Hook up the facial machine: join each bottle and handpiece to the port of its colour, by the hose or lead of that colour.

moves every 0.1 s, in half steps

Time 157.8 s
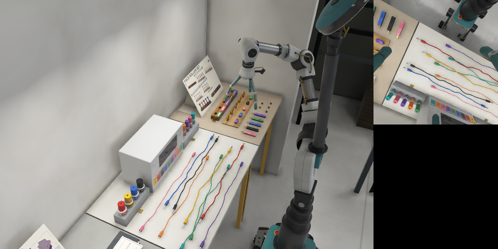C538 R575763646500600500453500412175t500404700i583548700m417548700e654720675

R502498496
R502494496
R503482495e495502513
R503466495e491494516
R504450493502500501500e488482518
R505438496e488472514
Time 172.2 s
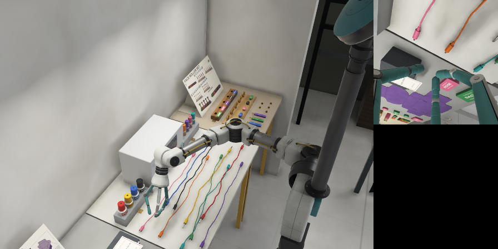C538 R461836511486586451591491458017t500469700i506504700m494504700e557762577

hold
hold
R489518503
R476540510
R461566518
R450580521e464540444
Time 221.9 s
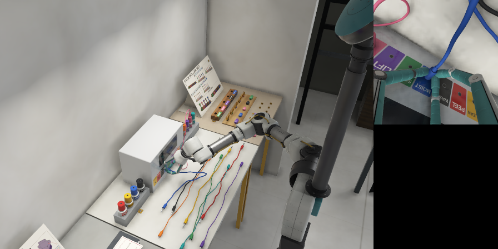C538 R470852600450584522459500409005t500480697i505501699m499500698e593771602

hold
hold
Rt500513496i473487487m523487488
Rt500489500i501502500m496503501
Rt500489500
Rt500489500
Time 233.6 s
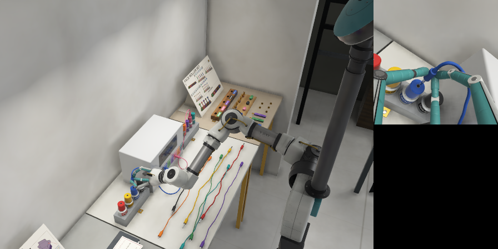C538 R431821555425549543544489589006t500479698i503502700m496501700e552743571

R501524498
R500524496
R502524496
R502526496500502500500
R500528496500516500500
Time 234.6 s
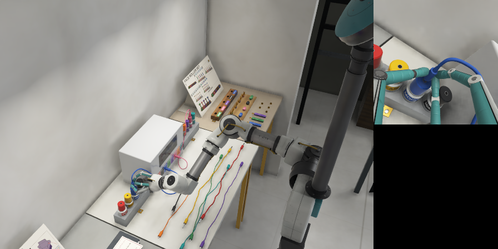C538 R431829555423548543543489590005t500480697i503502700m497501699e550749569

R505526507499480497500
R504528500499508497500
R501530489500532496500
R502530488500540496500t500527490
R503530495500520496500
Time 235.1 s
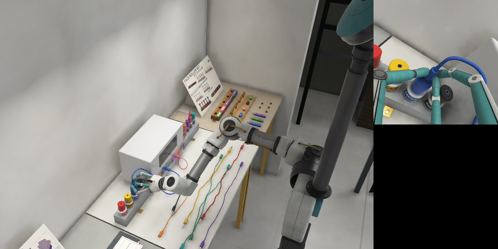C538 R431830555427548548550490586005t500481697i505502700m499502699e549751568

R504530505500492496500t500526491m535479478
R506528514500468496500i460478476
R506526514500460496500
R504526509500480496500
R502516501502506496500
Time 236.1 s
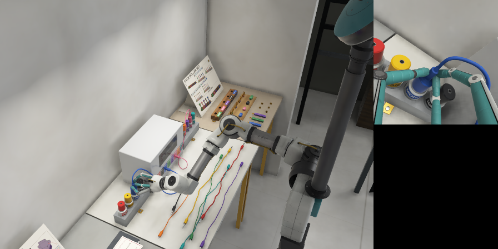C538 R431832555424549543544490589005t500481697i505502700m499502699e551750570

hold
hold
Rt500489500i500501499m496502501
hold
Rt500489500i500502499
Rt500492501
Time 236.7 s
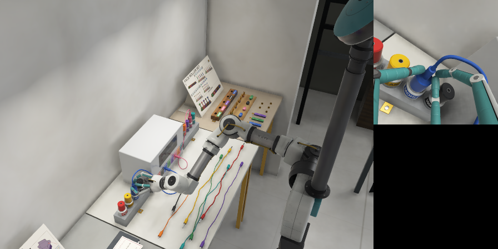C538 R431832556425550543544489589016t500470697i506503700m495503700e551750570

Rt500497502
hold
hold
hold
Rt500500501
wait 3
R521490486
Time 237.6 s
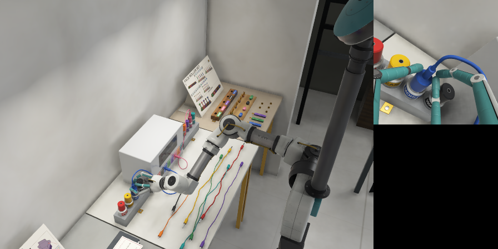C538 R431832555425549543544489589019t500467700i506503700m495503700e551750570

R544482474
R571470461498502499500
R586462455492506498500
R589454457478518490500
R583448463463530485500
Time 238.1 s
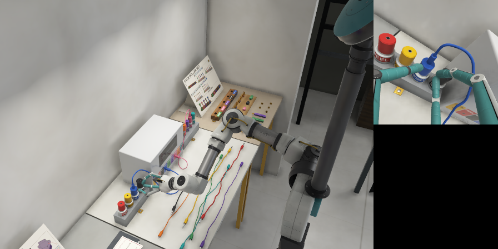C538 R445826549428554543548494587019t500467700i506503700m495503700e554744574

R579446468452540479500
R577450476447544476500
R577460483444544477500
R579470493443544476500
R581480505443544476500
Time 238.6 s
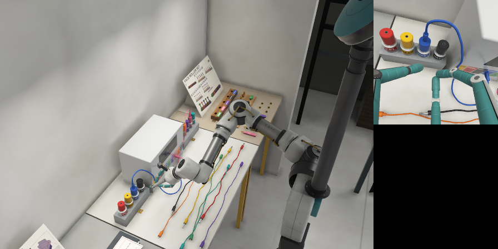C538 R462820545450578537572514568019t500467700i506503700m495503700e560736579

R584490513443544476500
R578504519443544476500
R570516522444544477500e555510550
R558532522445544475500
R549546519445544475500
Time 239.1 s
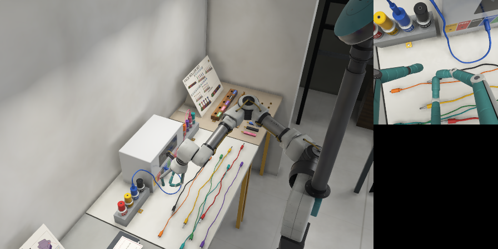C538 R478823548472595514591521536019t500467700i506503700m495503700e571736589

R536560517443544476500
R528574515443546476500
R519586515443546476500
R513592514444544477500
R507594513444544477500e515580510
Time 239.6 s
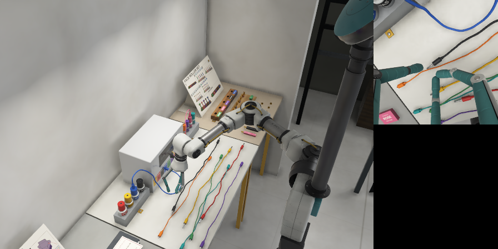C538 R483840550488598482599512499019t500467700i506503700m495503700e576749595

R508594511446542478500e511580506
R506586510451540481500e508576502
R507580508457536483500e509572500
R505562507464530487500
R504550505472522489500
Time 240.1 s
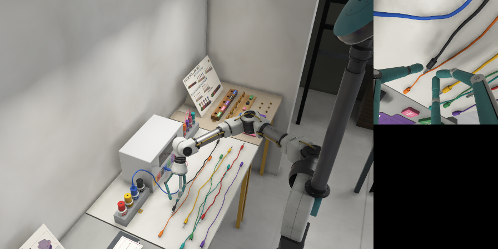C538 R485855550492589455596495473019t500467700i506503700m495503700e578763595

R504530500481514492500
hold
R502504496
hold
hold
hold
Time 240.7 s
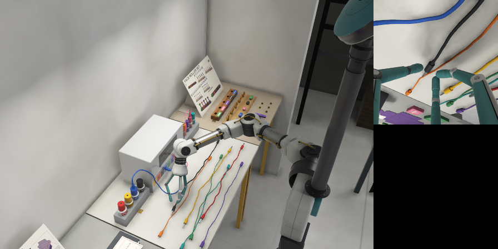C538 R485858550492586450595491469019t500467700i506503700m495503700e578767595

R499510490
R494522481502502501500
R494534474
R492538473500504500500
R495536479
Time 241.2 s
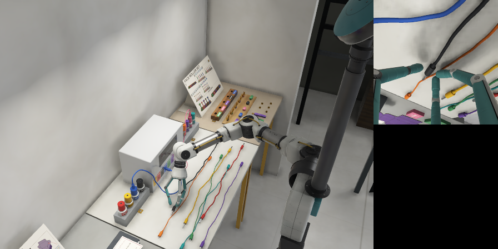C538 R484863547491586450594491468019t500467700i506503700m495503700e577770593

R498530487500502500500
R499520493
hold
Rt500497500
Rt500495501
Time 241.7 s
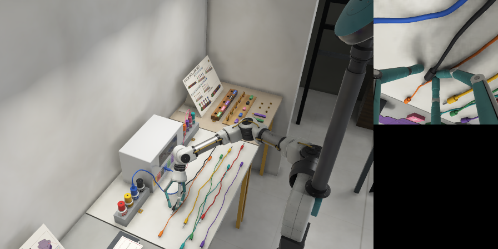C538 R483866546490586450594492467017t500469699i506503699m494503700e576772592

Rt500494501
Rt500492502i499499500
Rt500501500i498499500m503498499
Rt500504500i496498500
hold
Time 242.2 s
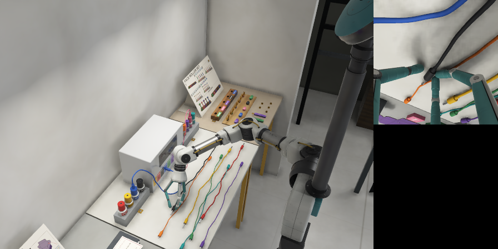C538 R483866546490586450594492467015t500469699i505503700m495502700e576772592

Rt500503501m503499500
Rt500503501
Rt500504500
Rt500505500
hold
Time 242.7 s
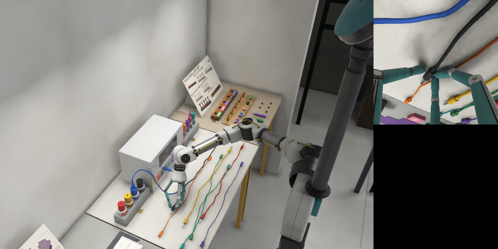C538 R483866546490586450594492467013t500473699i504502700m494502701e576772592

Rt500504501
Rt500504501
Rt500505500
R507504495t500506500
R507500495t500506500
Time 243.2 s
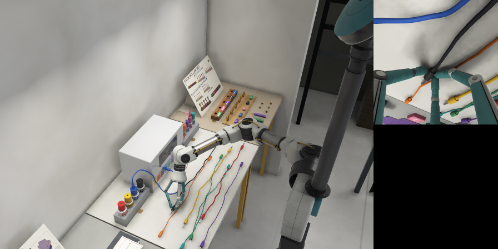C538 R483866546490586450594492467010t500477700i505502700m495502701e576772592

R507492495501498498500t500511497i485492494m516492493e497490501
R505480496507494499500t500522492i472484485m529484484
R503464495514490503500t500530487i462478476m539478475
R501446494525484509500t500521492i471483483m530483483
R503438490531478510500t500518494i473484485m528484485
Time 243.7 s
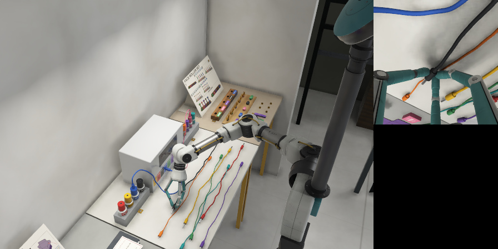C538 R483861546491590457596497473006t500481698i504503700m496502700e576767593

R501428489537474511500
R501426489541472513500e488430501
R499422488543472514500
R503422490543472514500
R504422488543472514500
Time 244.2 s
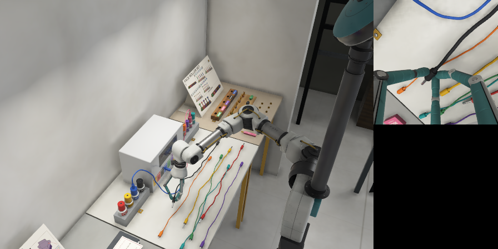C538 R483847546488597481599510492006t500481698i504503700m496502700e574754594

R504422488543472514500
R501426489543470514500
R498428492543470514500
R492434493543470514500e486446483
R488436498543472514500e484446480
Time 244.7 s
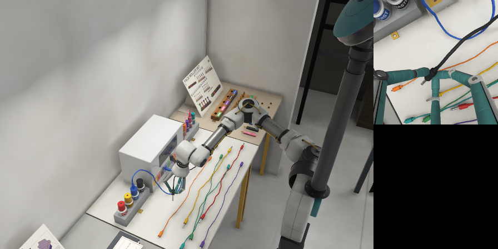C538 R482833547480598506597519516006t500481698i504503700m496502700e572742591

R482442499543472514500
R476448503543472514500
R469454506543470514500
R464456508543470514500
R459464512543470514500
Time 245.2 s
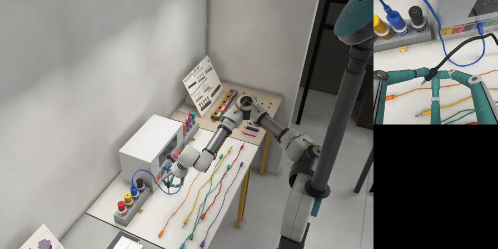C538 R476824550467590528589520541006t500481698i504503700m496502700e568734586

R453466516544472515500
R449472518544472515500
R444474520543472517500
R441476521542470516500
R440476522543470514500
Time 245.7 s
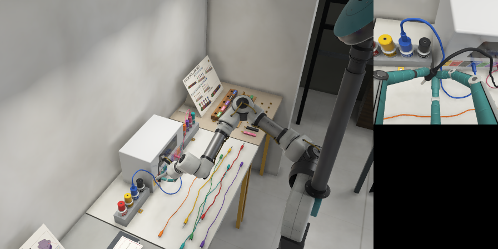C538 R464818555452575545577513562006t500481698i503503700m496502700e563732581

R438478526543470514500
R438482526543470514500
R440488527542472516500
R441496525540472515500
R434504530532478513500
